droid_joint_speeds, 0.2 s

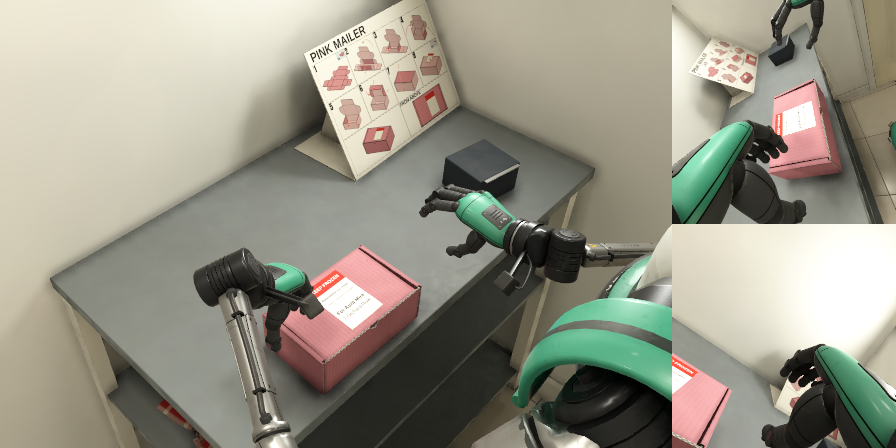R joints -10 41 -35 135 -46 -58 72, 418 -153 189, 67 -5 -74, 74 -5 67, 63, tips 15 8 124, 21 85 125, 4 85 126, -12 86 121, -28 87 110. L joints 39 42 -35 96 81 -78 -42, 475 157 184, -1 -1 -100, -28 96 -1, 62, tips 15 -8 124, 21 -85 125, 4 -86 125, -12 -86 122, -27 -88 109. Torso joints 404. Base. Camera -7 618 983, 48 -57 -67, -76 -65 0

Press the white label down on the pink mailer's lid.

[0.06, -0.07, -0.04, -0.05, 0.00, -0.01, -0.04, 0.35, 0.000, 0.000, 0.000, 0.000, 0.000, 0.000, 0.000, 0.000, 0.000, 0.000, 0.000, 0.000, 0.000, 0.000, 0.000, 0.01, -0.01, 0.00, -0.03, 0.00, 0.00, -0.01, 0.35, 0.000, 0.000, 0.000, 0.000, 0.000, 0.000, 0.000, 0.000, 0.000, 0.000, 0.000, 0.000, 0.000, 0.000, 0.000, 0.000, 0.000, 0.000, 0.00]
